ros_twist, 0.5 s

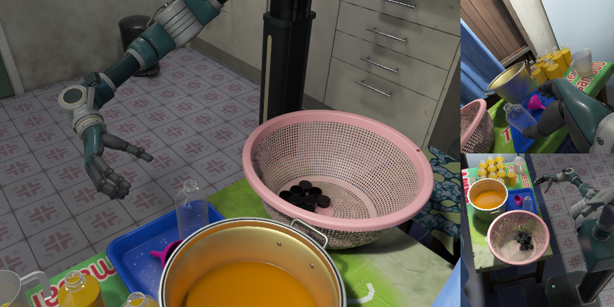R 134 -649 152, 75 52 -40, 58 -81 3, 84, tips 15 -2 124, 21 96 125, 4 96 125, -12 97 122, -28 96 106. Camera 744 -883 670, -63 49 -60, 61 79 0

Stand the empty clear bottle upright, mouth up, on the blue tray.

finished: true
